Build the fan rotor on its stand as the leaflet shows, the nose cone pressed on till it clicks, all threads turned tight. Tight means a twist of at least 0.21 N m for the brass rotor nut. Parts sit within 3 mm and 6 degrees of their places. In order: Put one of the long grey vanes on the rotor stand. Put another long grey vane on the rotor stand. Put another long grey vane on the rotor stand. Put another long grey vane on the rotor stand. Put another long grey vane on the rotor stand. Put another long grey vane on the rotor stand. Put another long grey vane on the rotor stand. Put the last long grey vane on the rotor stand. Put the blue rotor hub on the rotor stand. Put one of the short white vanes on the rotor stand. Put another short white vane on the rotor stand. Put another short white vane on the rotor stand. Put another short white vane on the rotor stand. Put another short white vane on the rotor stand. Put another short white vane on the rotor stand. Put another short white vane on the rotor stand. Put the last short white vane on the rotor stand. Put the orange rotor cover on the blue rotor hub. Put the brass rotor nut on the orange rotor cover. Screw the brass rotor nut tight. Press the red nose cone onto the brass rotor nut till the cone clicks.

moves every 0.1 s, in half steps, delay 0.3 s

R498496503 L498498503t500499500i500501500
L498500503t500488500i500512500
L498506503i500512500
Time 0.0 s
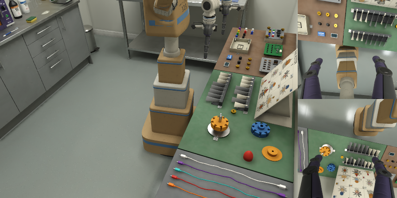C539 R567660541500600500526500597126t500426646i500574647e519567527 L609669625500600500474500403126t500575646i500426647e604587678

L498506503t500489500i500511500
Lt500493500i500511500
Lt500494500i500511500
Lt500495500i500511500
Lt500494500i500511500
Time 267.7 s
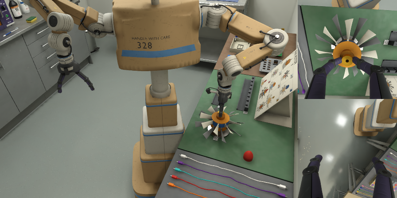C539 R409660469500600500600500503126t500426646i500574647e380567511 L580723485500600500542500591023t500520646i500480646e627630490

L499496502500608500500
L499498502500610500500
L499498502500608500500e498492495
L499496502500610500500
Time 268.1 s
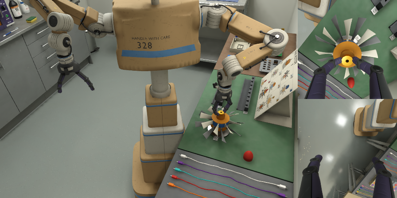C539 R409660469500600500600500503126t500426646i500574647e380567511 L580723485500600500595500532023t500520646i500480646e627629490

L501498503500610500500
L499498502500612500500
L499496502500608500500
L499498502500610500500e498494495
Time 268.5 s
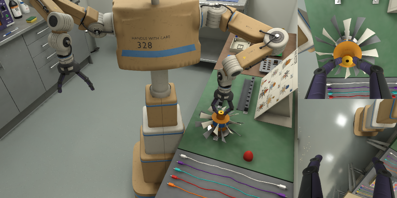C539 R409660469500600500600500503126t500426646i500574647e380567511 L580723485500600500588500452023t500520646i500481646e627628489

L501498503500610500500
L501496503500610500500
L499498502500608500500
L499498502500610500500e497492494
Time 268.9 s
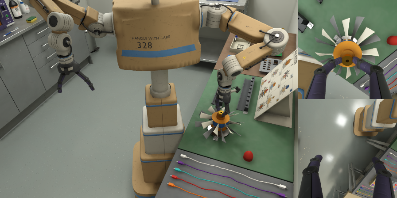C539 R409660469500600500600500503126t500426646i500574647e380567511 L580723485500600500525500403023t500520646i500481646e627628489

L501498503500608500500
L501498503500610500500
L501498503500610500500
L500498504500610500500
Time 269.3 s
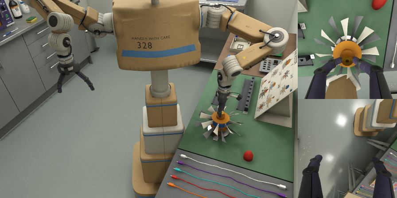C539 R409660469500600500600500503126t500426646i500574647e380567511 L580723485500600500446500416023t500520646i500481646e627627488

L501498503500608500500e497490494
L501498503500610500500
L501498503500610500500
L501498503500612500500
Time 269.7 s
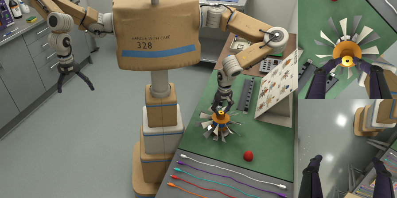C539 R409660469500600500600500503126t500426646i500574647e380567511 L580723485500600500400500492023t500520646i500481646e626626488

L501498503500610500500
L501498503500580500500
L501498503500536500500
hold
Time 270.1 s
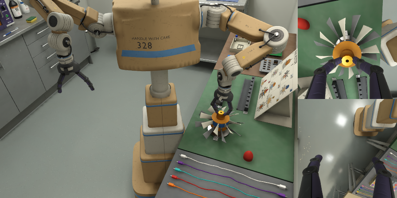C539 R409660469500600500600500503126t500426646i500574647e380567511 L580723485500600500420500560023t500520646i500481646e626625487

hold
L501498503500500500500
Li500520493
Lt500493498i500510497
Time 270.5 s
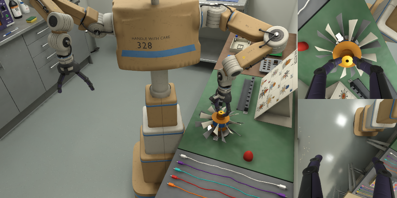C539 R409660469500600500600500503126t500426646i500574647e380567511 L580723485500600500447500585025t500521646i500479647e626625487

Lt500501500i500499500
Lt500503500i500498500
Lt500504500i500496500
Lt500505500i500495500
hold
Li500498500
hold
L499496502500472500500
L499496502500428500500e496496495
L501498503500400500500
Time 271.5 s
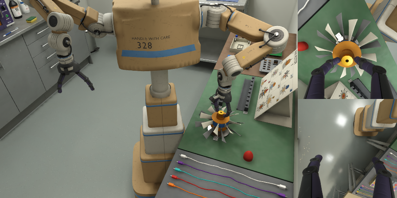C539 R409660469500600500600500503126t500426646i500574647e380567511 L580723485500600500447500585036t500526646i500474647e626625487

L501498503500392500500
L501498503500390500500
L502498501498388499500
L502498501498390499500
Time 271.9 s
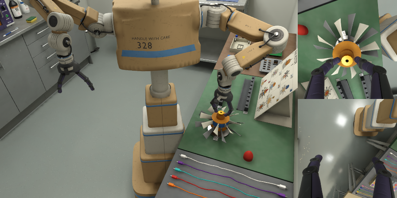C539 R409660469500600500600500503126t500426646i500574647e381567511 L580723485500600500411500545036t500526646i500474647e626625487

L499498502500392500500e498502499
L499498502500390500500
L499496502500390500500
L501498503500392500500e500500500
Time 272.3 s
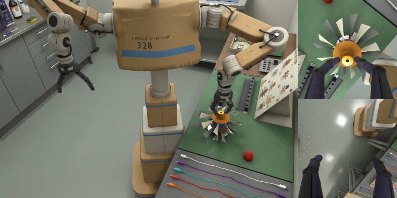C539 R409660469500600500600500503126t500426646i500574647e381567511 L580723485500600500407500464036t500526646i500474647e626627488

L501498503500392500500
L499498502498392499500
L499498502498388499500
L501498503500390500500
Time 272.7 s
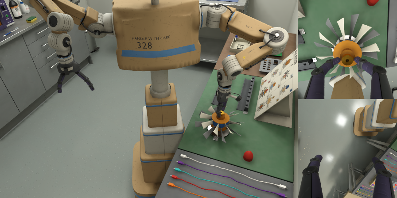C539 R409660469500600500600500503126t500426646i500574647e380567511 L580723485500600500454500411036t500526646i500474647e627627488

L502498501500390500500e500500500
L502498501500390500500
L499498502500392500500
L501498503500390500500
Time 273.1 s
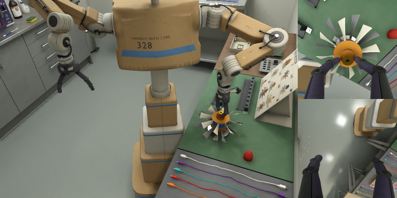C539 R409660469500600500600500503126t500426646i500574647e380567511 L580723485500600500532500405036t500526646i500474647e627628489

L501498503500390500500e500500500
L501498503500388500500
L499496502498388499500
L501498503498390499500
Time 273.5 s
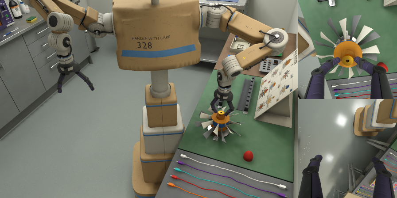C539 R409660469500600500600500503126t500426646i500574647e380567511 L580723485500600500591500459036t500526646i500474647e627629490

L501498503499390502500
L501498503499390502500e503496502
L501498503500390500500
L500498500500392500500
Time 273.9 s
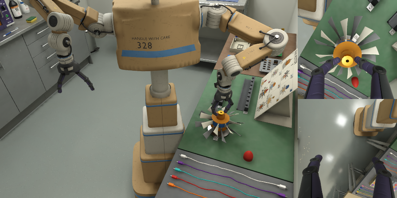C539 R409660469500600500600500503126t500426646i500574647e381567511 L580723485501600500592499539036t500526646i500474647e627630490

L500498500500390500500
L501498503500418500500
L501496503500464500500
hold
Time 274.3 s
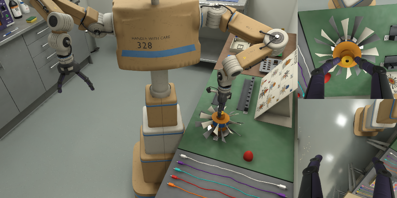C539 R409660469500600500600500503126t500426646i500574647e381567511 L580723485500600500534500594036t500526646i500474647e627630490

Lt500499500i500502500
Lt500495500i500506500
hold
Lt500495500i500506500
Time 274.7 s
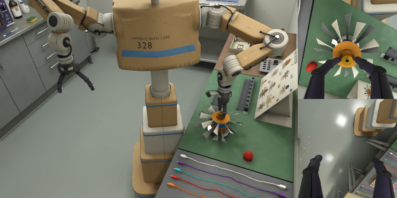C539 R409660469500600500600500503126t500426646i500574647e380567511 L580723485500600500497500600036t500526646i500474647e628630491

Lt500495500i500501499
Lt500496499i500507498
Lt500491497i500515495
Lt500487494i500523491
hold
L501498503500528500500t500486495i500523491
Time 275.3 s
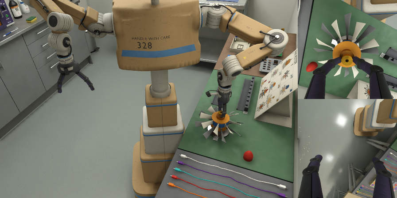C539 R409660469500600500600500503126t500426646i500574647e380567511 L580723485500600500498500600025t500521646i500479647e628630491

L501498503500572500500
L501498503500600500500e498492495
L499498502500608500500
L499498502500610500500
L501498503500610500500
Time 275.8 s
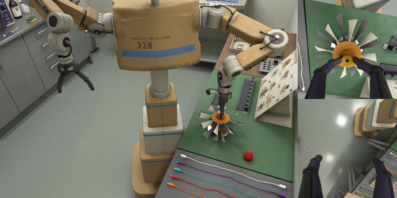C539 R409660469500600500600500503126t500426646i500574647e380567511 L580723485500600500542500591024t500520646i500480646e627630490

L501498503500610500500
L501498503500612500500e498494496
L501498503500610500500
L499498502500610500500
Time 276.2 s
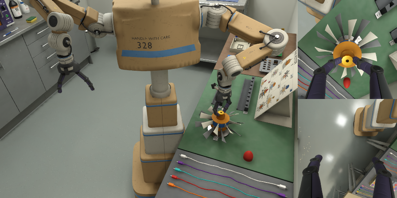C539 R409660469500600500600500503126t500426646i500574647e380567511 L580723485500600500591500542024t500521646i500480646e627630490

L499498502500608500500
L501498503500608500500e498492495
L501498503500608500500
L499498502500612500500
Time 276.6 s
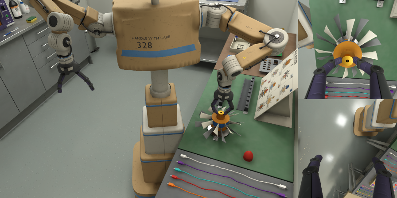C539 R409660469500600500600500503126t500426646i500574647e380567511 L580723485500600500592500461024t500521646i500480646e627629490

L499498502500608500500
L501498503500608500500
L501498503500608500500e496494495
L501498503500612500500
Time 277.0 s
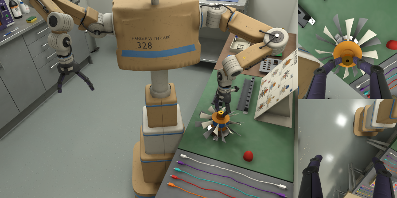C539 R409660469500600500600500503126t500426646i500574647e380567511 L580723485500600500534500406024t500521646i500480646e627628489

L499498502500612500500
L499498502500610500500
L501498503500612500500e497490494
L501498503500612500500
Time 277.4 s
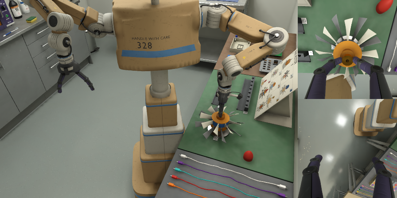C539 R409660469500600500600500503126t500426646i500574647e380567511 L580723485500600500456500410024t500521646i500480646e627627489

L499498502500608500500
L499498502500610500500
L501498503500610500500
L501498503500610500500
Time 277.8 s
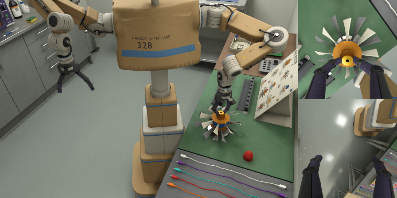C539 R409660469500600500600500503126t500426646i500574647e380567511 L580723485500600500404500472024t500521646i500480646e626626488

L501498503500610500500e498490495
L501498503500608500500
L499498502500584500500
L499498502500540500500
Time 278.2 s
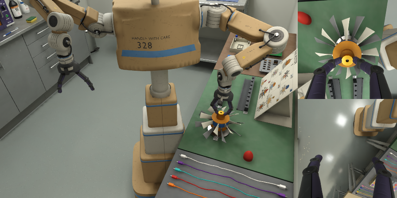C539 R409660469500600500600500503126t500426646i500574647e380567511 L580723485500600500419500558024t500521646i500480646e626625487

hold
hold
Lt500489496i500515495
Lt500497499i500505499
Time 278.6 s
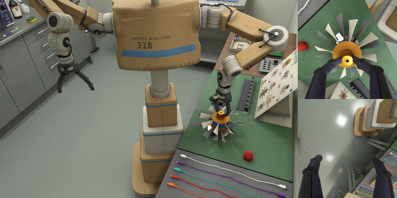C539 R409660469500600500600500503126t500426646i500574647e380567511 L580723485500600500447500585024t500521646i500480647e626624487

Lt500501500i500499500
Lt500504500i500497500
Lt500505500i500496500
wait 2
L501498503
L501498503500490500500
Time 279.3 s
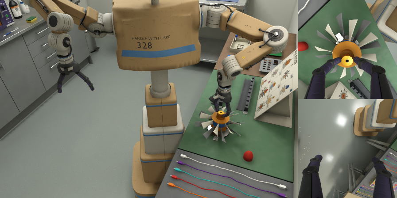C539 R409660469500600500600500503126t500426646i500574647e380567511 L580723485500600500446500584033t500525646i500476647e626624487

L501498503500450500500
L501498503500410500500
L501498503500392500500
L502498501500392500500
L502498501500390500500e498498499
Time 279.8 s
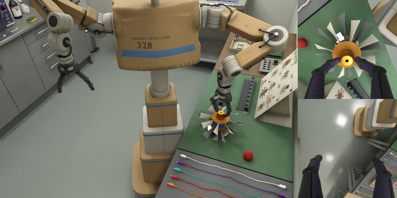C539 R409660469500600500600500503126t500426646i500574647e380567511 L580723485500600500427500568035t500526646i500475647e626625487

L501498503500390500500
L499498502498390499500
L501498503498390499500
L499498502500390500500
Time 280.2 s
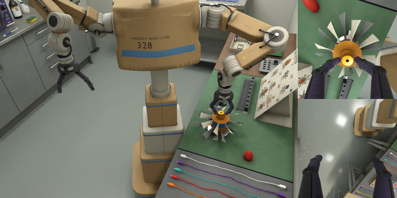C539 R409660469500600500600500503126t500426646i500574647e380567511 L580723485500600500400500504035t500526646i500475647e626626488

L501498503500390500500
L501498503500388500500e498500499
L501498503500388500500
L499498502500390500500
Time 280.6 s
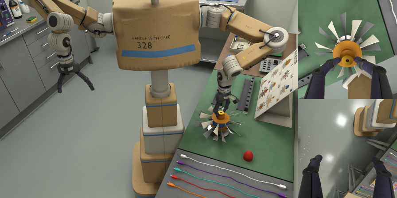C539 R409660469500600500600500503126t500426646i500574647e380567511 L580723485500600500436500423035t500526646i500475647e627627489

L499498502500392500500
L501498503500390500500
L502498501498390499500e498502499
L501498503498392499500
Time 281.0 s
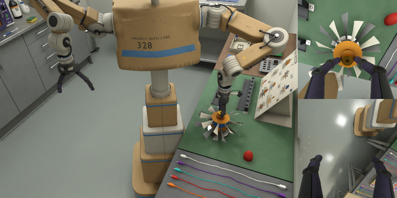C539 R409660469500600500600500503126t500426646i500574647e380567511 L580723485500600500503500400035t500526646i500475647e627628489

L499496502500390500500
L499498502500388500500
L502498501500390500500e500500500
L502498501500390500500
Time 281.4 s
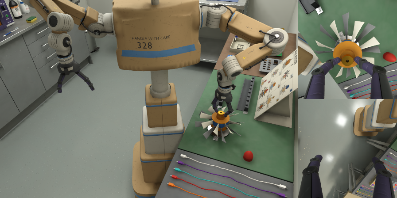C539 R409660469500600500600500503126t500426646i500574647e381567511 L580723485500600500575499433035t500526646i500475647e627629489

L501498503500392500500
L501498503500392500500
L499498502497390501500e500500500
L501498503498390499500
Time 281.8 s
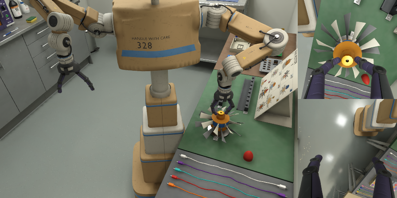C539 R409660469500600500600500503126t500426646i500574647e381567511 L580723485500600500598500520035t500526646i500475647e627630490

L501498503500392500500
L499498502499390502500
L501498503499400502500
L501496503500440500500
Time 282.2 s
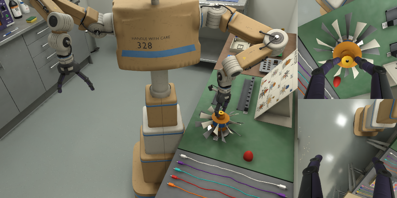C539 R409660469500600500600500503126t500426646i500574647e381567511 L580723485501600500553500585035t500526646i500475647e627630490

hold
hold
Lt500495500i500506499
hold
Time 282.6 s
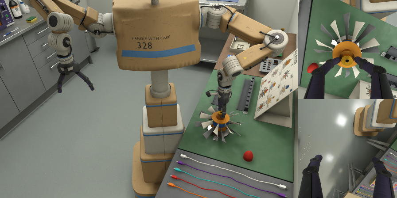C539 R409660469500600500600500503126t500426646i500574647e381567511 L580723485500600500497500600035t500526646i500475647e628631491

Lt500495500i500506500
Lt500495500i500501500
Lt500495500i500499500
Lt500497499i500506498
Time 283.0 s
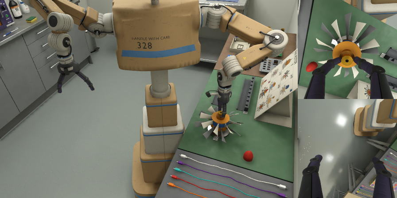C539 R409660469500600500600500503126t500426646i500574647e381567511 L580723485500600500497500600028t500523646i500478647e628631491

Lt500493497i500515495
Lt500488495i500522492
L500498500500510500500t500487495i500522492
L501498503500546500500t500486495
L501498503500584500500e498492495
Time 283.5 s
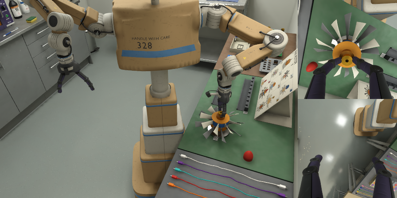C539 R409660469500600500600500503126t500426646i500574647e381567511 L580723485500600500498500600023t500520646i500480646e628631491

L501498503500602500500
L501498503500606500500
L501498503500604500500
L499498502500602500500
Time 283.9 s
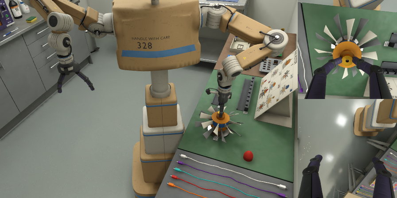C539 R409660469500600500600500503126t500426646i500574647e381567511 L580723485500600500539500592022t500519646i500481646e627630491

L499498502500604500500e497492494
L499498502500604500500
L499498502500604500500
L499498502500604500500
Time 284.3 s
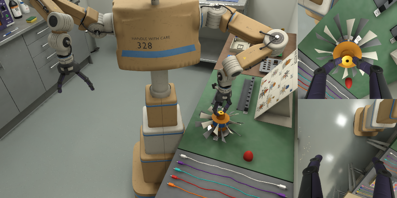C539 R409660469500600500600500503126t500426646i500574647e381567512 L580723485500600500593500538022t500519646i500481646e627630490

L501498503500604500500
L501498503500604500500e498494496
L499498502500604500500
L499498502500604500500
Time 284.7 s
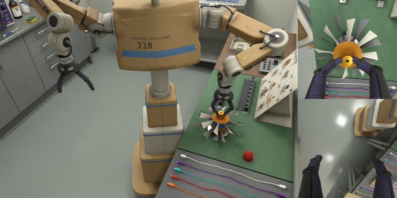C539 R409660469500600500600500503126t500426646i500574647e381567511 L580723485500600500588500453022t500520646i500481646e627629490

L501498503500596500500
L501498503500586500500
L499498502500580500500e495492493
L499498502500572500500
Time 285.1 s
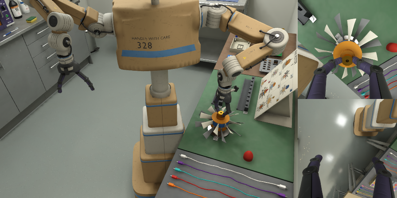C539 R409660469500600500600500503126t500426646i500574647e380567511 L580723485500600500533500406022t500520646i500481646e627628489

L499498502500544500500
hold
hold
L500498504500504500500
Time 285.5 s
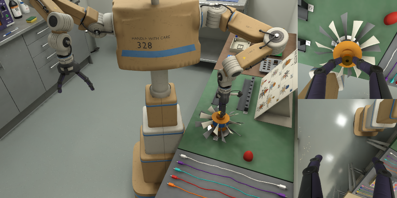C539 R409660469500600500600500503126t500426646i500574647e380567511 L580723485500600500486500401022t500519646i500481646e627627489

L500498504500520500500t500479491i500530486
L501498503500536500500t500475488i500535482
L501498503500542500500t500474487i500536481
L501498503500544500500
